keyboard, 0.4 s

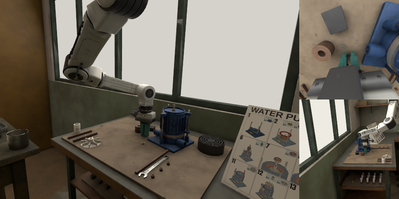R -12 353 831, 0 100 0, 90 0 -44, 13. Base. Camera 378, 1 20 98, 100 -4 0

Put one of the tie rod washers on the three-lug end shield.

> d6 r67 s8 e3 x13
